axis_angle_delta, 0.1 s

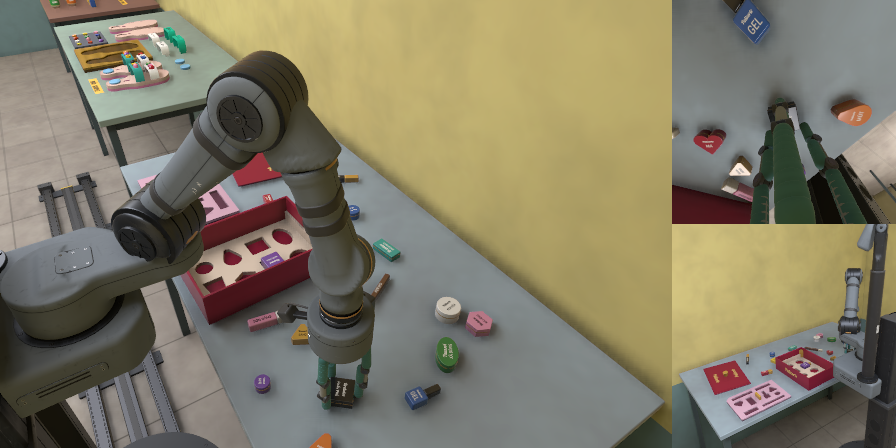R 396 -233 26, -1 1 -100, -17 -99 0, 53. Base. Camera 152 -615 755, 41 66 -63, 85 -53 0

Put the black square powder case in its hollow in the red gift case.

position: -0.1 0.1 0.8; gripper: 4.8
base: 0.0 0.0 0.0
